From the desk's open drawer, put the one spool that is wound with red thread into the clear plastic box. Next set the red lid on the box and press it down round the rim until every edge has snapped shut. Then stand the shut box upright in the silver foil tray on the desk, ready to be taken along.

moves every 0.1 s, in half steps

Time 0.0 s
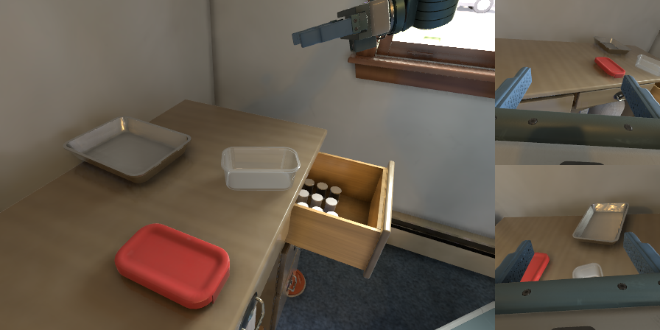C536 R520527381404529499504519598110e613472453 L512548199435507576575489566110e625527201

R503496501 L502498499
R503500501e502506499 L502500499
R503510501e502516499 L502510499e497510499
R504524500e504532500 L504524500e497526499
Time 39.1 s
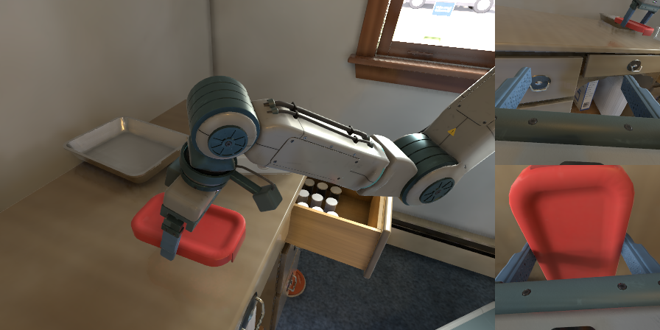C536 R478585330470595513465502406097e572570350 L512588199435507576575489565110e626567201

R566462610507482501500
R567464612507480501500
R568466613508478502500
R566468614508478502500
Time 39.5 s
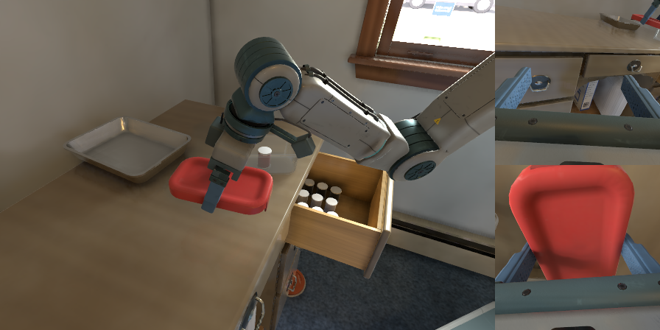C536 R489579349468594513476506403097e579573372 L512588199435507576575489565110e626566201

R564472615508478502500
R563474616506478503500
R560478615506476503500
R559480614506476503500
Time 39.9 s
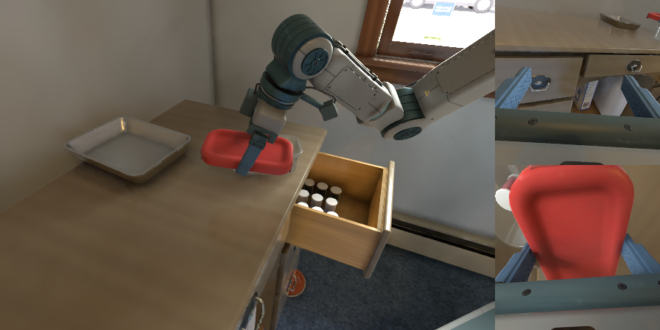C536 R500575368464592513489510401097e588566404 L512588199435507576575489565110e626566201

R552488601506478503500
R546498587505480502500
R534508561504484503500
R523516542503490501500
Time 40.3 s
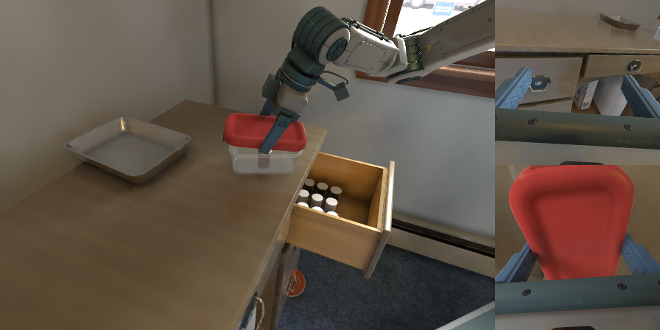C536 R508574384460591512501513401097e598544434 L512588199435507576575489565110e626566201

R512516521
R506514510
R504508503 L502498499
hold
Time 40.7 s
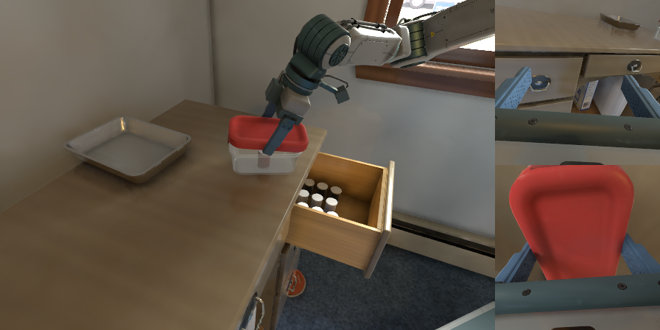C536 R509578386460591512503514401097e600540438 L512588199435507576575489566110e625566201

hold
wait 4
R503494498
hold
hold
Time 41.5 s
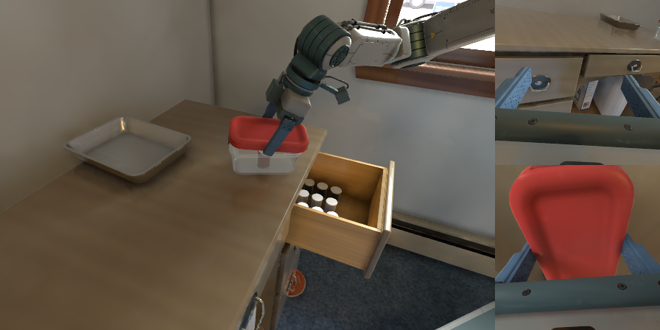C536 R510578386460591512503514401097e600540438 L512588199435507576575489566110e625566201

hold
R502498499
R502502499
R503506498
R503510498
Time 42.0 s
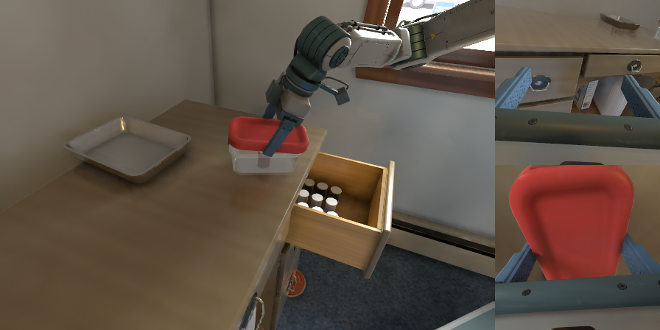C536 R510578386460591512503514401097e601541437 L512588199435507576575489566110e626566201

R504512500
R503512501
R503510501
R501508502
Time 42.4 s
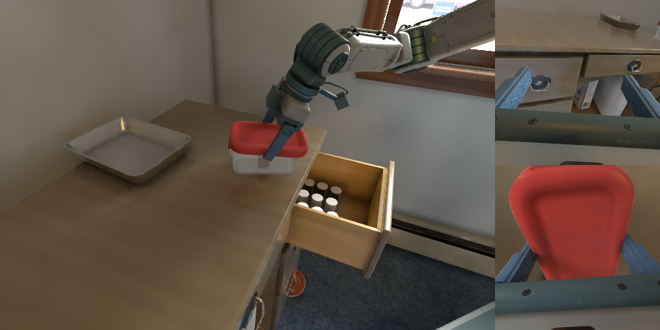C536 R510581386460591512503514401097e602543436 L512588199435507576575489566110e625566201

R501504502
R498500505
R495498507
R493498508
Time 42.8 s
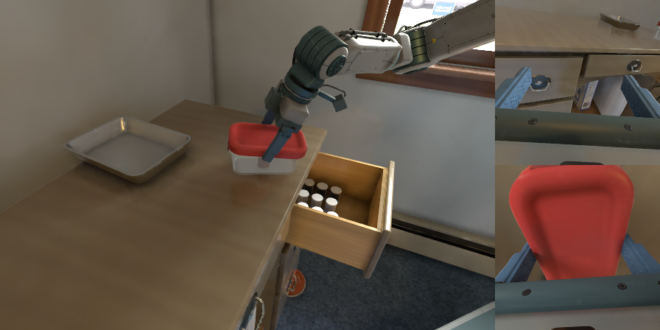C536 R509582387460591512503514401097e602543436 L512588199435507576575489566110e625566201

R493498508
R493498508501500497500
R492500507501500493500
R491502505501500490500
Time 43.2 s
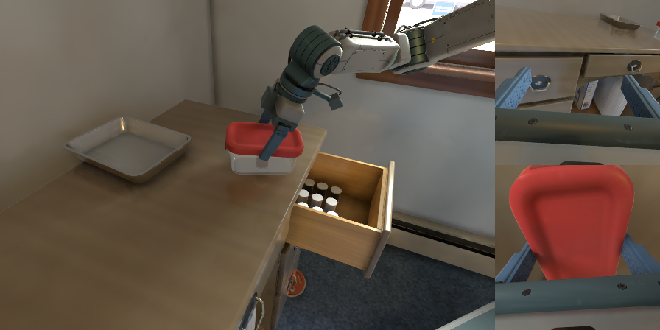C536 R508582388462592512503514401097e601543436 L512588199435507576575489566110e625566201

R492504502500502488500
R495504503497502490500
R497502504495502491500
R498504505492500493500
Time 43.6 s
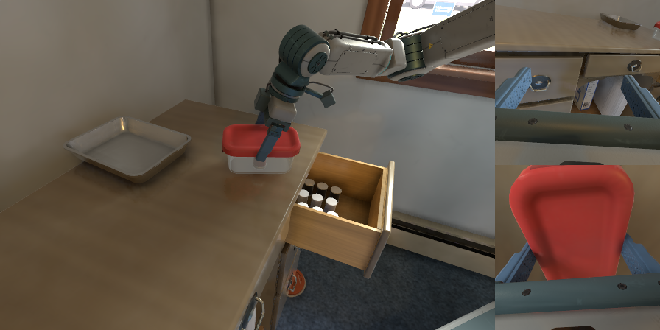C536 R506583389468594511503512401097e599546433 L512588199435507576575489566110e625566201

R499502507489500497500
R501504506486500499500
R501502506484500500500
R503502505487500501500
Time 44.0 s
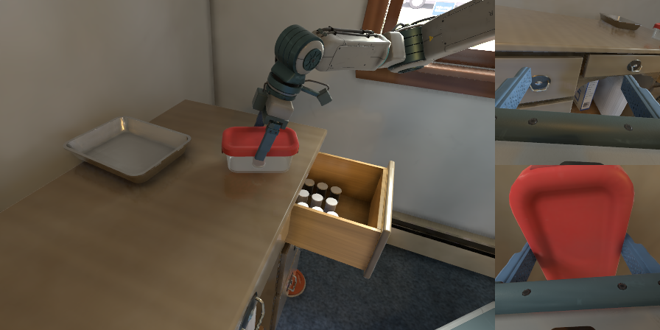C536 R506585390469595503503505400097e599541437 L512588199435507576575489566110e626566201

R502500503491500500500
R503500501
hold
hold
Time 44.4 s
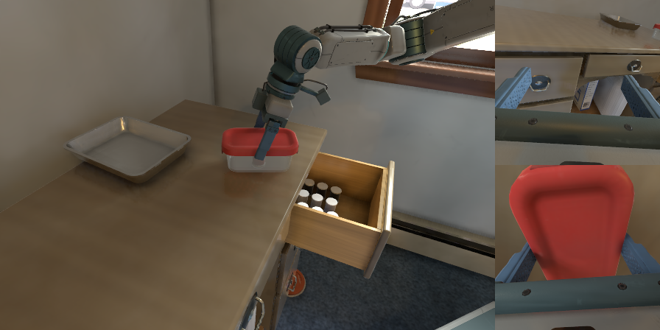C536 R506585391469595500503501400097e600538439 L512588199435507576575489566110e626566201

R502504499
R503510501
R503516501
R503516501
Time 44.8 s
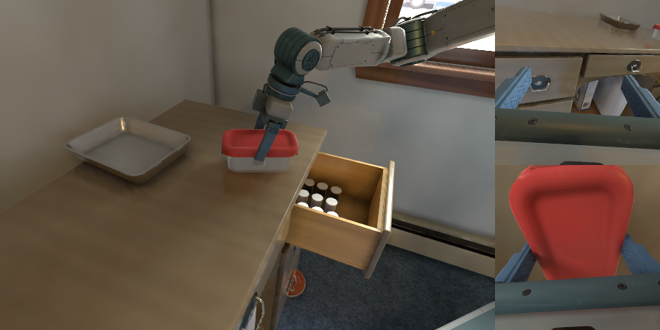C536 R506586390469595499503500400097e600539438 L513588199435507576575489566110e625566201

R503518501
R503516501499500498513
R503508501
R503500501
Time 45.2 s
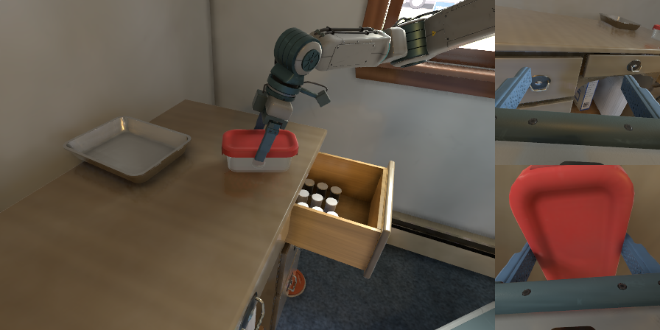C536 R506586390469595499503500400097e600539438 L513588199435507576575489566110e625566201

R503494501
R503488501
R507470501
R513456499500500496500
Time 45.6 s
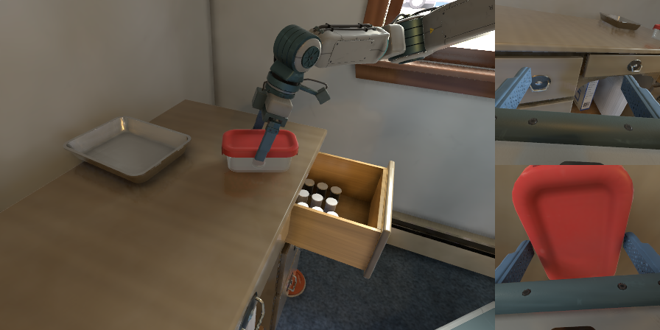C536 R506584391470595499503500400110e600537439 L512588199435507576575489566110e625566201

R532452500502500487500
R547456501501500481460
R559472504502500483500
R562486504
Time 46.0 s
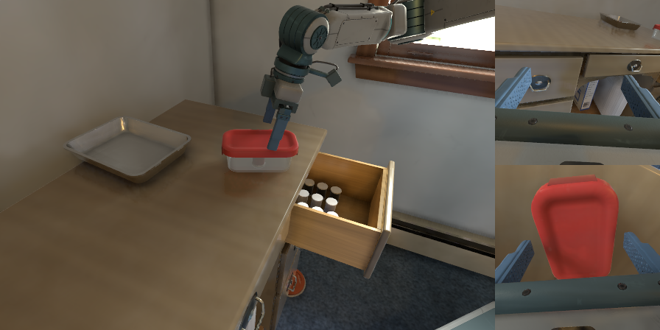C536 R513578391478598500503500400110e598527444 L512588199435507576575489566110e626566201

R551498501
R534504499
R518512499 L502498499
R507518501
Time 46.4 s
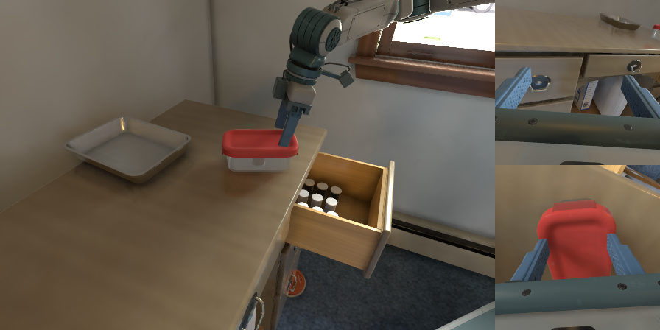C536 R519580391479598500503501400070e599515448 L512588199435507576575489566110e625566201

R503520501
R503516501
hold
R503510501
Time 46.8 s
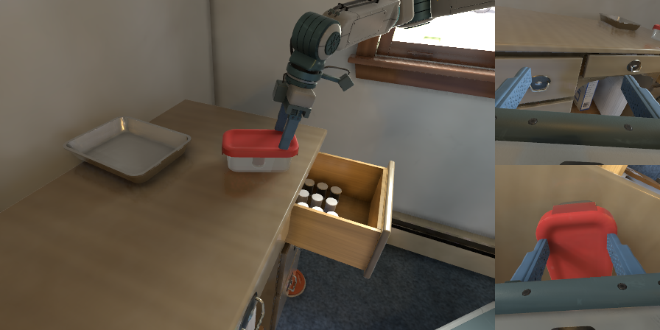C536 R519581391479598500503500400070e600518448 L513588199435507576575489566110e625566201

R501496502
R497480502
R466472501
R435470498
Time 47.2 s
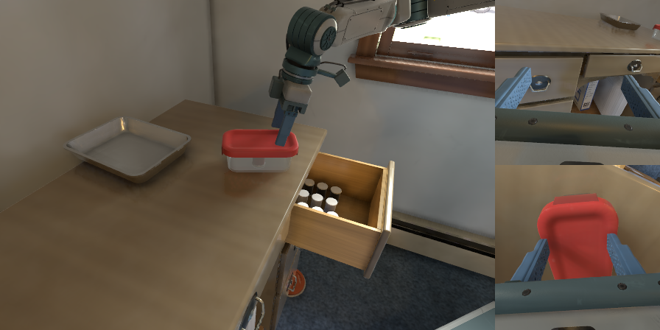C536 R515578391479598500503500400070e599518448 L512588199435507576575489566110e625566201

R403482495
R386494493
R391502490
R407508490
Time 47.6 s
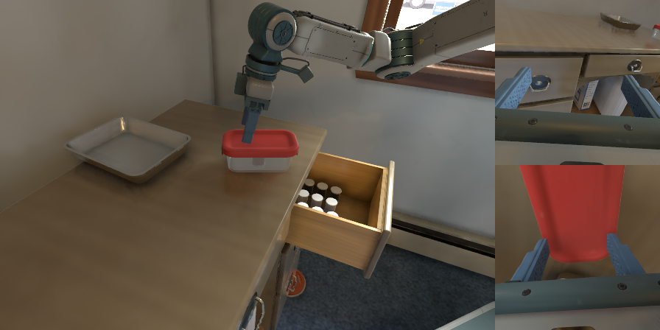C536 R497578391480598499503500400070e590544430 L512588199435507575575489566110e625566201

R441514492
R470520496
R491522500
R498518501
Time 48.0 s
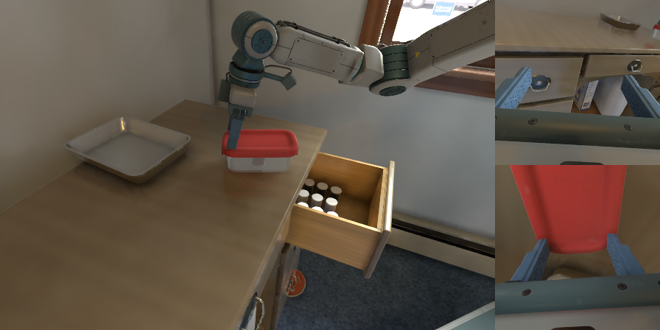C536 R491581390480598499503500400070e584551420 L512588199435507575575489566110e626566201

R501512502
R501510502
R501496502
R505480502500500500540
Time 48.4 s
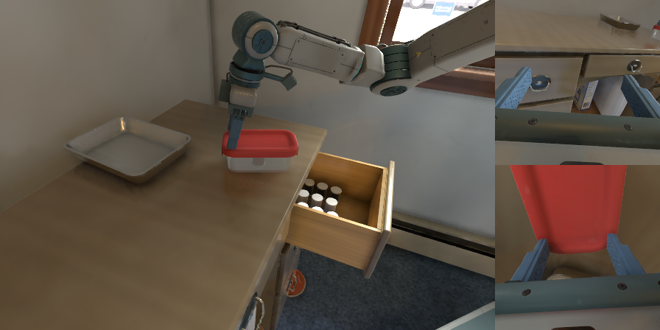C536 R491581390479598499503500400070e584551420 L512588199435507576575489566110e625566201

R518472504499500503500
R537470505500500509500
R558482504500500521500
R569494505499500531500
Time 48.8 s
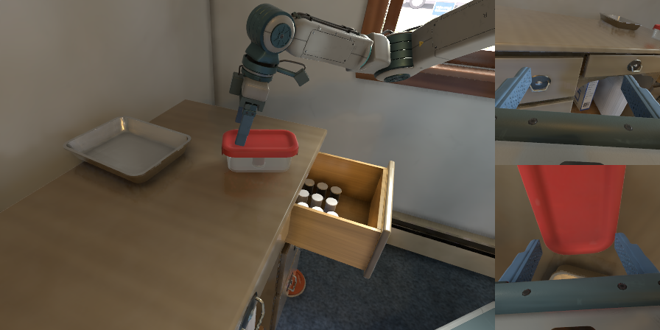C536 R497577391472596500503501400099e589545429 L512588199435507576575489565110e625566201

R565500502498500533500
R554502498497498527500
R532500496498498517500
R516500496
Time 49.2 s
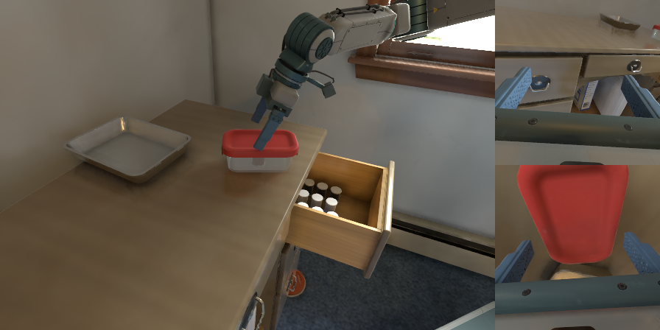C536 R505578391458591499503501400110e600525445 L512588199435507576575489566110e625566201

hold
hold
R503496501
R503498501
